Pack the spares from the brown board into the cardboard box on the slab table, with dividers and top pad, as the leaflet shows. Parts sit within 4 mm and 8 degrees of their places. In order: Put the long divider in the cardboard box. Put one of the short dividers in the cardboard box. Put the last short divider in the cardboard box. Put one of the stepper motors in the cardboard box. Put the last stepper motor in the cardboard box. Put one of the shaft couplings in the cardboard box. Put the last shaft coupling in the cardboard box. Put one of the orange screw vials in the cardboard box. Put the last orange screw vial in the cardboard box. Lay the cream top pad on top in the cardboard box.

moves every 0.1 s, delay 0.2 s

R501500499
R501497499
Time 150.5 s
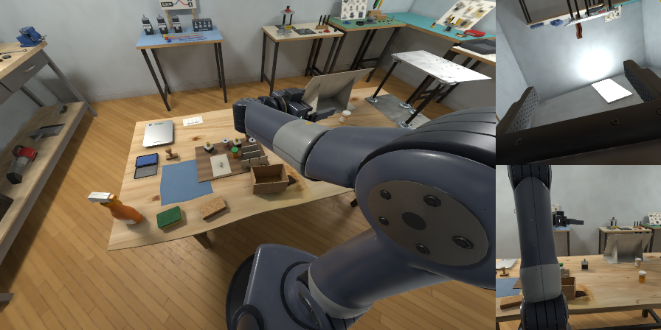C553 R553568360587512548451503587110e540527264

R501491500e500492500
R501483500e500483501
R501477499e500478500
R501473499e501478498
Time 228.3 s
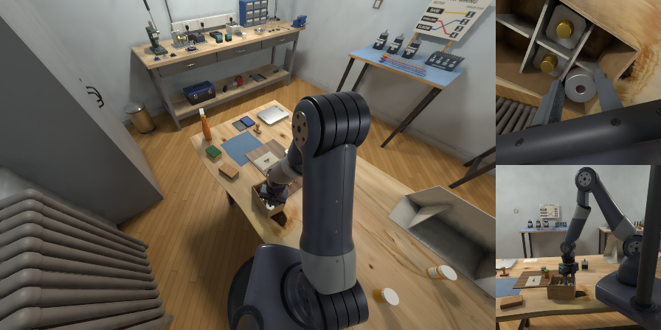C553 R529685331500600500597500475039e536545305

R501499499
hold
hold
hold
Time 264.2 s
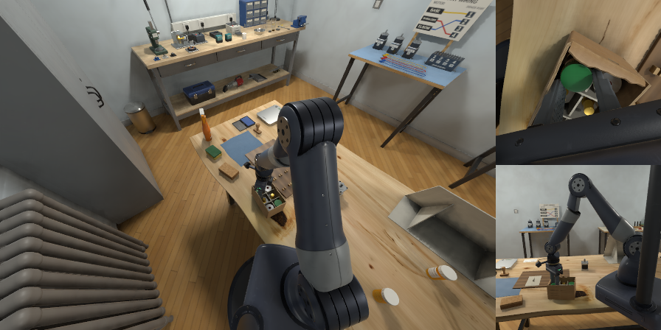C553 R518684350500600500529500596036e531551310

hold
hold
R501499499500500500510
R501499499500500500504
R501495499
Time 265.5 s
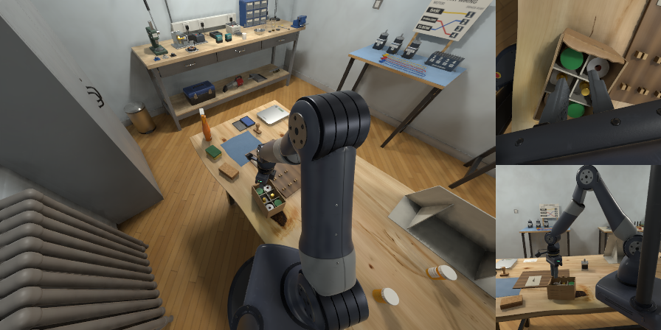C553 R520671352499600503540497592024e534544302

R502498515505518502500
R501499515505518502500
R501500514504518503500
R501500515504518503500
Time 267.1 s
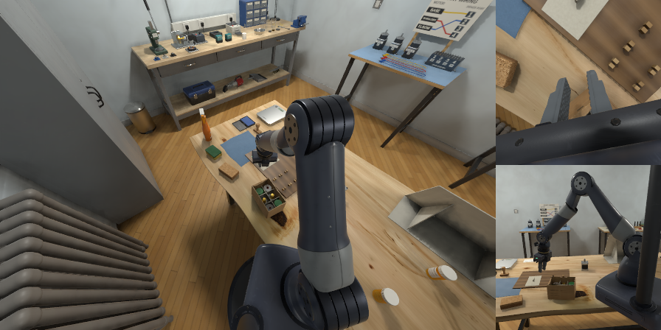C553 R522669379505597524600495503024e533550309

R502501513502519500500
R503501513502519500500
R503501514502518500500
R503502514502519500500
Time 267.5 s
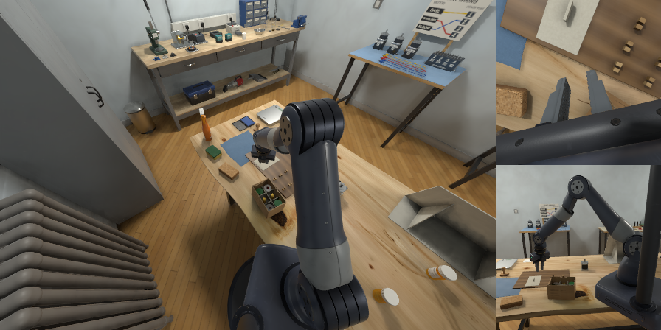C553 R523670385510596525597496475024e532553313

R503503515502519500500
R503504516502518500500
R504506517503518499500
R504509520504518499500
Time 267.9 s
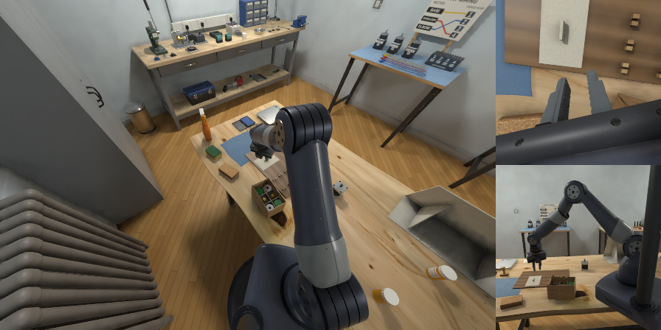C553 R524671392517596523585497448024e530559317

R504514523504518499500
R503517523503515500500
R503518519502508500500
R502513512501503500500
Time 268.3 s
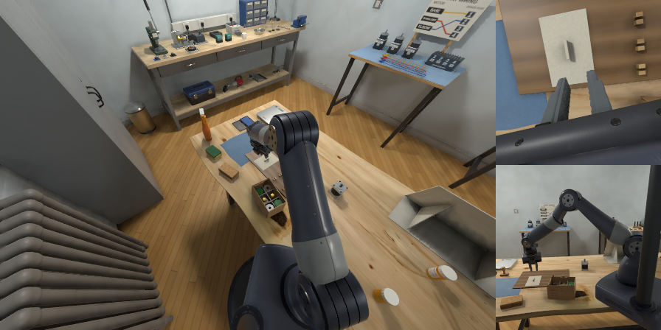C553 R525676401525594522568499427024e528568323

R501505505
hold
hold
hold
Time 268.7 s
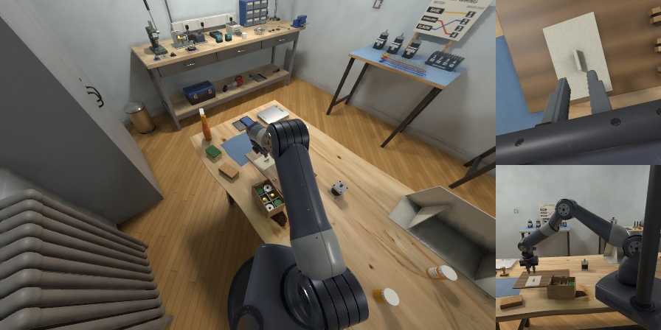C553 R525682407527594521562500422024e528576328

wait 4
R504510501
R507521504
R510528506
R510527506
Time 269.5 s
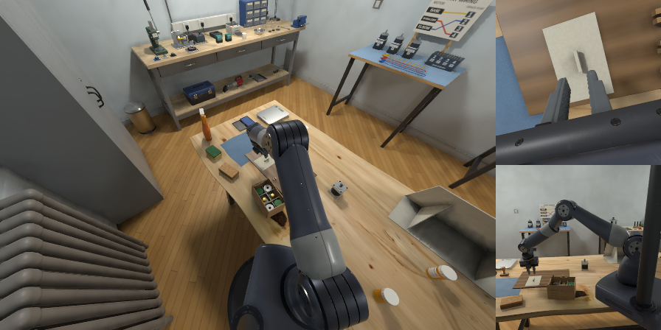C553 R526685407527594521562500422024e528578329

R508524505
R506518504
R504512502
R503507500
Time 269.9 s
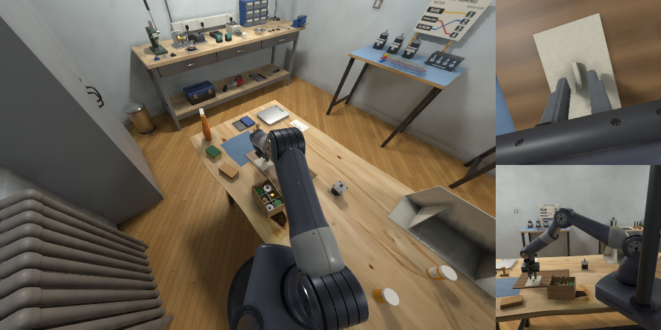C553 R530696410527594521562500422024e529587333

R502502500
hold
hold
R500499499500501500476
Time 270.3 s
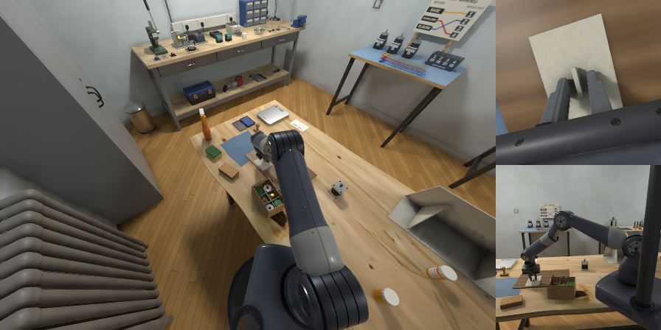C553 R531699411527594521562500422024e530590334

hold
R500499499500500500500
hold
hold
hold
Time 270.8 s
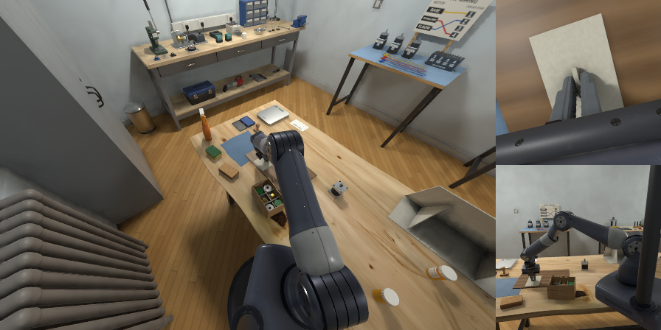C553 R531699411527594521562500421006e530591334

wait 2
R501489499
R500478499
R500464498
R500456495499498500500
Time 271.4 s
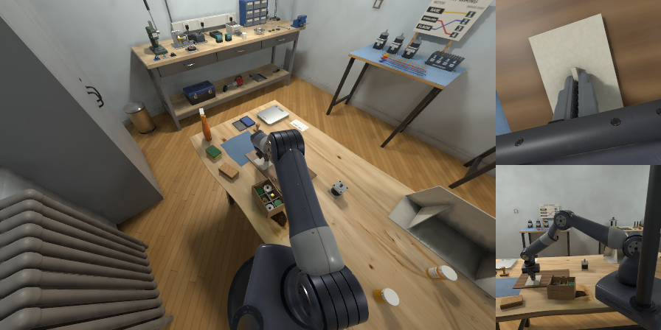C553 R531696411527594521562500422005e530590334

R499452487498494500500
R498457478497489501500
R496467471497485501500
R496478466496483501500
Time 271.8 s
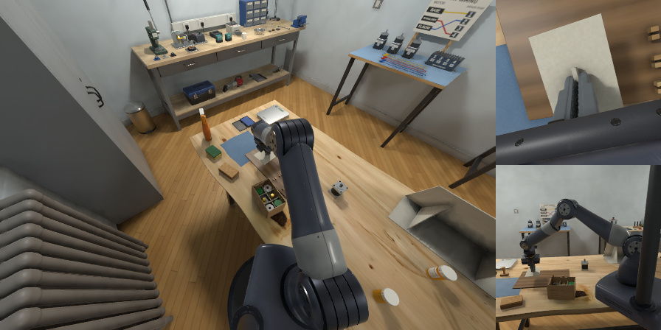C553 R530678407525594521567499426005e531576328

R495488465496482501500
R495493465496482502500
R496496465496483501500
R496496464497482501500
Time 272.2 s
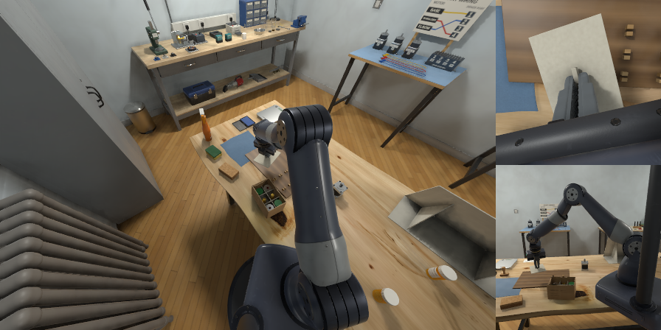C553 R528670394518596522584497445005e532560319

R496497465498482501500
R496498465498482502500
R495499465498482502500
R495499465498482501500
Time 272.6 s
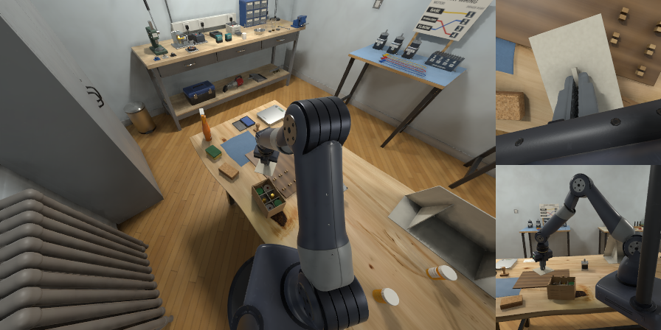C553 R526669379511597522595496470005e534551311

R496499465499482501500
R496499465499482501500
R496500465499482501500
R495500465500482501500
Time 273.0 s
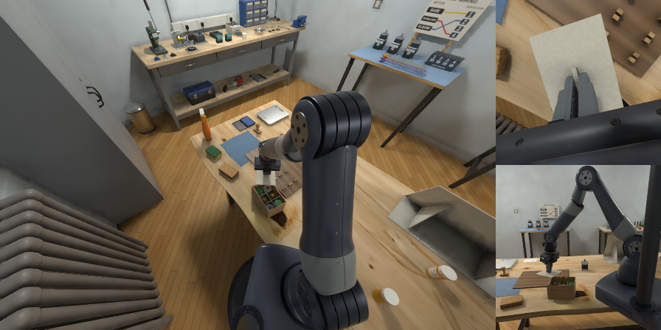C553 R524669364503598522600498497005e535544303

R495500465500481502500
R496500465500482501500
R496501466501483501500
R496501469501483501500
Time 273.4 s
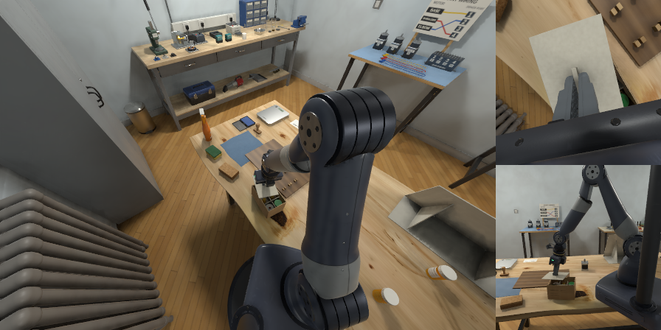C553 R522669349495598522597499525005e536539296

R497500475501486501500
R498500482501491501500
R499500490
R500500496500498500500
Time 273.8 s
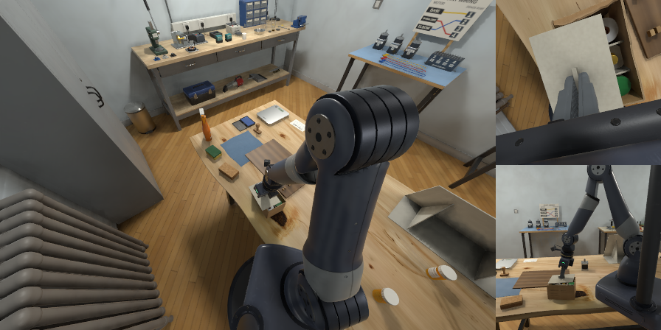C553 R520669337489597522589500545005e536536291

R501499500
hold
R500499501
R499499508
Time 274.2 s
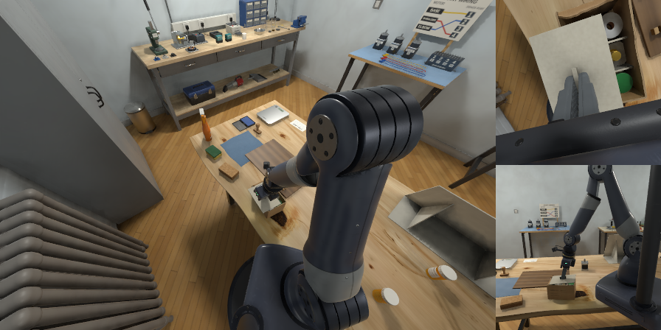C553 R520670336488597521588500548005e537536290

R498499516
R498500518
R498500515
R499500508
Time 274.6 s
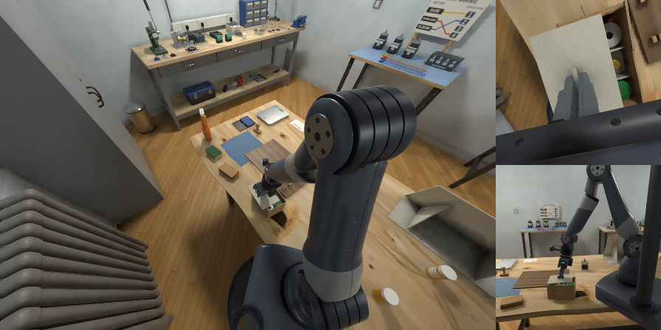C553 R519669341488597521588500548005e536536291

hold
R501499500
hold
B499500500
B493496500
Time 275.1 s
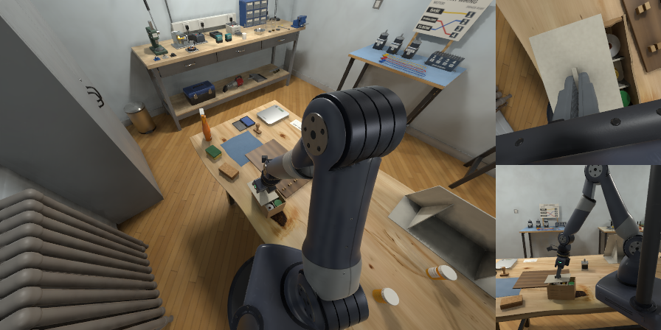C553 R518670344488597521588500548005e536538293

B484492500
B479490500
B485493500
hold
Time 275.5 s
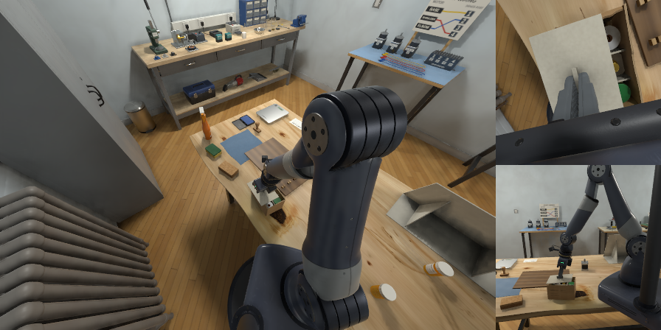C553 R518670343488597521588500548005e536538294

hold
hold
R501500499
hold
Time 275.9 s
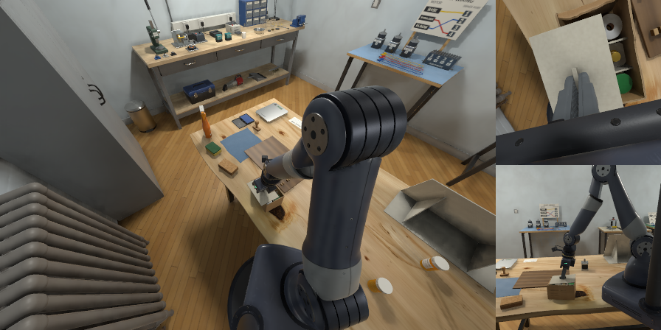C553 R518670344488597521588500548005e536538293

hold
R502500501
R511503506
R519506512
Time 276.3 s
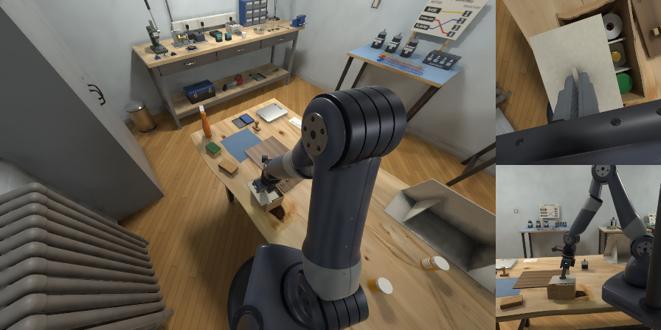C553 R518670344488597521588500548005e536538293

R520508513
R515509510
R509510505
R504511501
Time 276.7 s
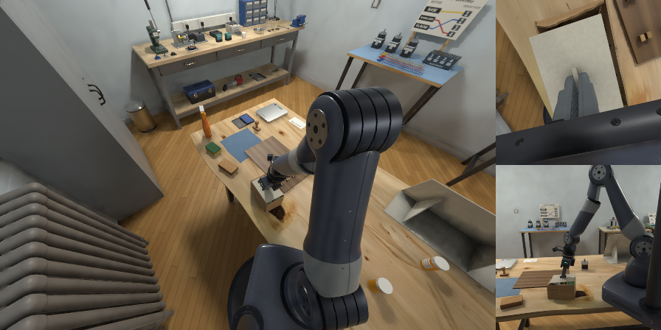C553 R525673349488597521588500548005e539540298

R501510499
R500508499
R500506501
R499504502
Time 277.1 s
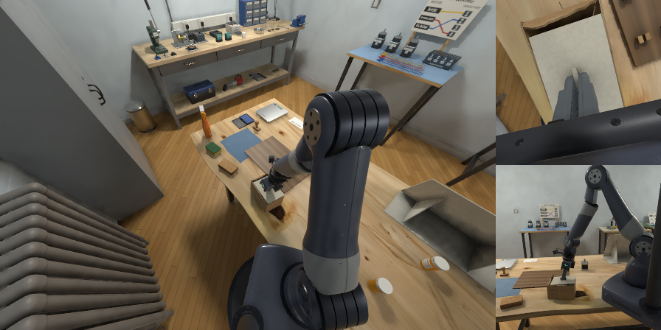C553 R527677349488597521588500548005e540543302

R499504502
R500505500501500501500
R500506499503500502500
R500505499505500503500
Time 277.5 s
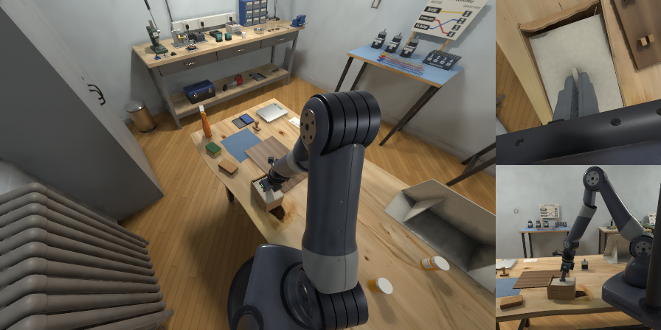C553 R526680351488597522588500548005e539545304

R500504498505500503500
R502505497505500502500
R503505498
R503505499
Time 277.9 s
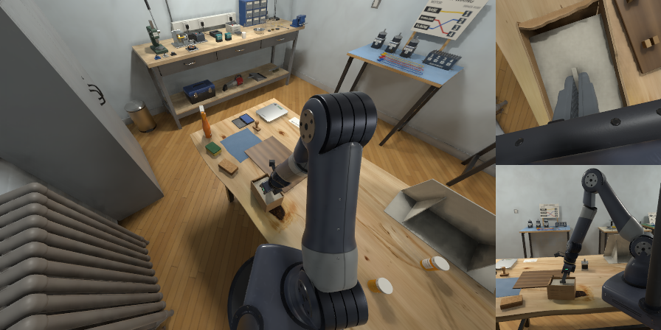C553 R526682350484595528588501548005e540546306

hold
hold
hold
R501500498500500500513
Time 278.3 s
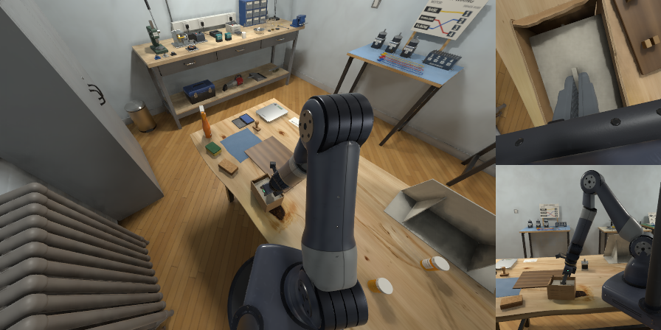C553 R526684350484594530588500548005e540548308

hold
hold
hold
R500496500
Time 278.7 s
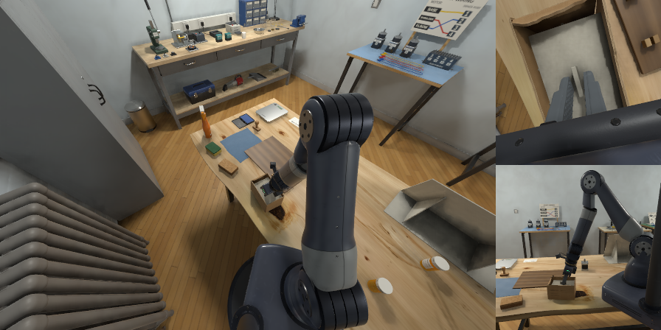C553 R526684350484594530588500548018e540548308

R500490500
R500481500
R500472499
R501464497500500501532
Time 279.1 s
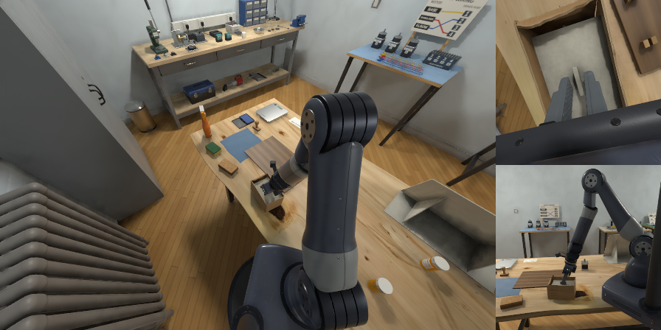C553 R526681350484594529588500548018e540546307

R502459494
R503457491
R503458488
R502465488
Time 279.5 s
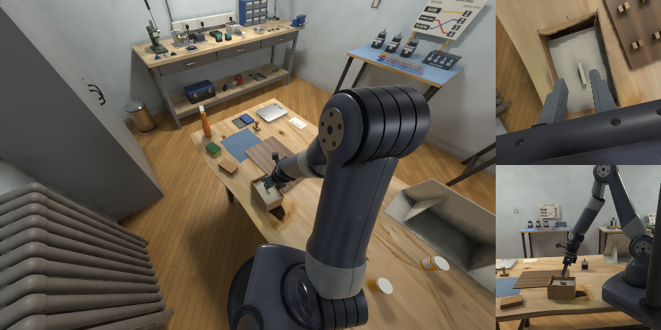C553 R527665348483594530588501548035e542537293

R502475490
R501485494
R501494498
hold
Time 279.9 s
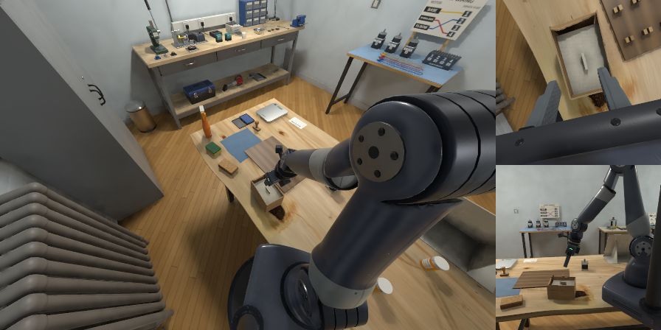C553 R528652344483594530588500548050e544530277

hold
hold
hold
hold
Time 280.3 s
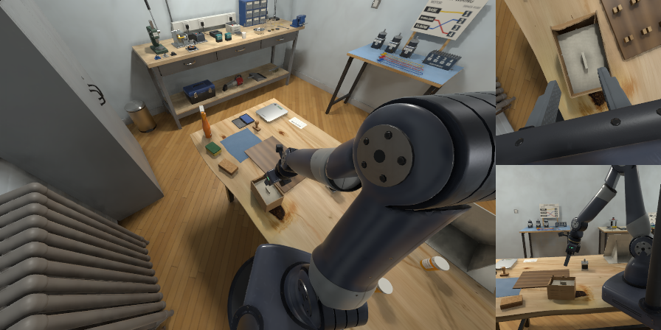C553 R528651344483594529588501548050e545529275

hold
hold
hold
hold
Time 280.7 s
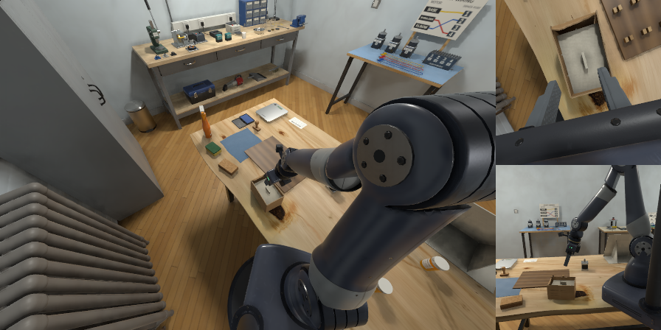C553 R528651344483594529588501548050e545529275

R501500500
done
